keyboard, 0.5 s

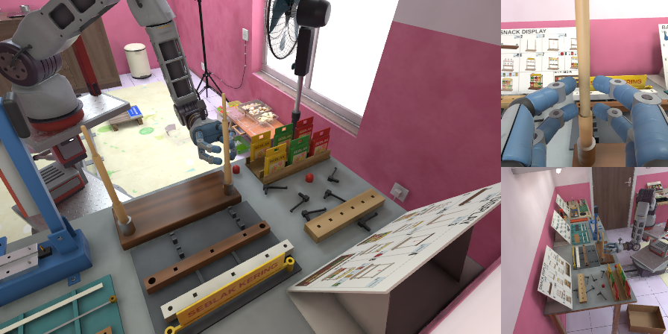R -63 416 559, 51 0 -86, -86 0 -51, 17, tips 18 -16 147, 18 17 147, -18 17 146, -18 -16 146. Base. Camera 572, 1 64 77, 100 -1 0

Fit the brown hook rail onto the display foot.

> a58 r26 s1 i15 e11 l3 z15 thumb 0 -5 0 index 0 2 0 middle 0 4 0 ring 0 -5 0
